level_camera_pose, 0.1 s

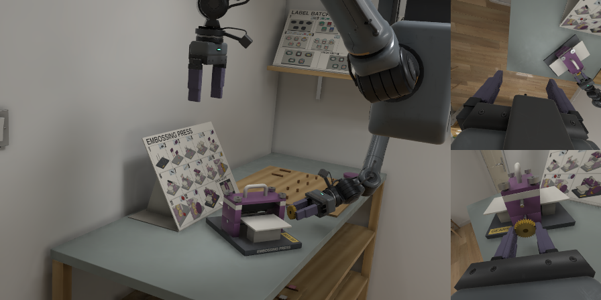R 262 548 1556, -86 26 -43, -44 0 90, 40. L -34 159 1237, 0 100 0, 47 0 88, 94. Base. Camera 1459, 2 23 97, 100 -8 0
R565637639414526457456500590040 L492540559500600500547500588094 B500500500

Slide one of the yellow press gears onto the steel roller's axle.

R562639637414526457455500589001
